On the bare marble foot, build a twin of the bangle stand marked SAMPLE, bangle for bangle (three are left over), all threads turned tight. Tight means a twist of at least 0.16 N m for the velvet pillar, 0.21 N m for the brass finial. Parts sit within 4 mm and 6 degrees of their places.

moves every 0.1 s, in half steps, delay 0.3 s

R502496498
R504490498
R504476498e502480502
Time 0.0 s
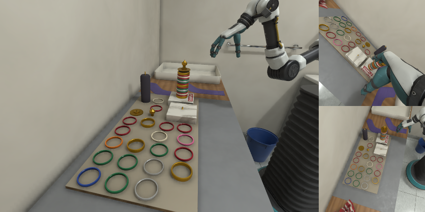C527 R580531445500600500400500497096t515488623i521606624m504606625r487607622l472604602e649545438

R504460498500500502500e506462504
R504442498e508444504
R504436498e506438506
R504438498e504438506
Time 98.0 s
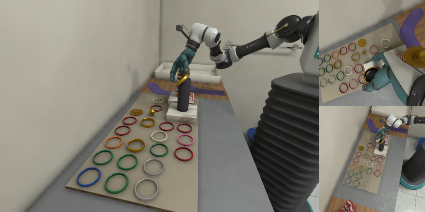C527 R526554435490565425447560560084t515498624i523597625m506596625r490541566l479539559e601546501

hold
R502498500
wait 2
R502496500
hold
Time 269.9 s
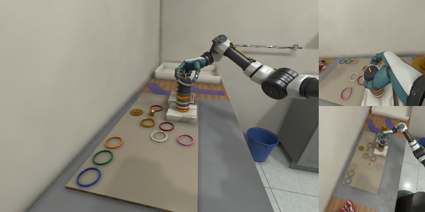C527 R533558432467563429406489534060t517510624i524585626m506585625r490541562l478540556e620550397

Rm500499500l500499503
Rl500500502
Rt501500500r500500501l500500501
Rt501491500i500508500m500509500
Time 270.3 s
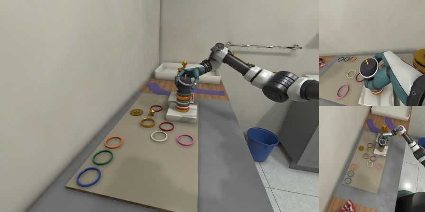C527 R533566432467562429406490534059t515511624i524584626m506584625r491540564l479539558e622552397

Ri500510500m500511500
Rt500492500
Ri500503500m500502500
hold
Ri500499500
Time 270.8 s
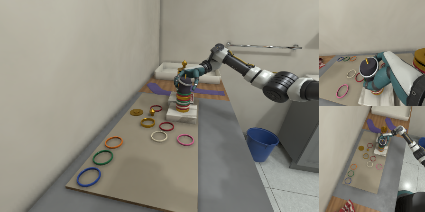C527 R533566432467563429406489534071t515504624i524590626m506590626r491540566l479539559e622552397

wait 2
R504494498502500502500t500495500i500505500m500505500
R506490502506500506500
R508480502515498513500
R508472500523496519500t500499500
R508464494527496525500
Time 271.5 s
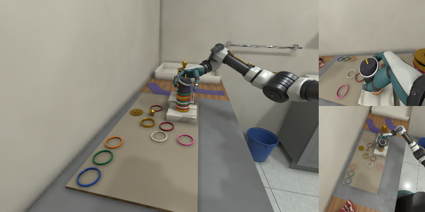C527 R533566432467563429406489534082t515498624i524595626m506595626r491540566l479539559e622552397

R506464490529496525500t500501500
R503466486527496523500t500505501i500499500m500498500r500500499l500500499
R501472484523498519500t500501500i500501500m500500499r499500500l501500500
R501482486515498513500t500504501i500499500m500498500r500500499l500500499
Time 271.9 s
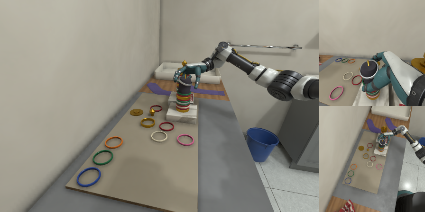C527 R534561433460568438408473529087t515496624i524598626m506598626r491540566l479539559e627552398

R502490490t500498500m499500500r500500501l500500501
Rm500500501r500500501
Rt500503499i500495500m500494500
Rt500510500i500489500m500488500
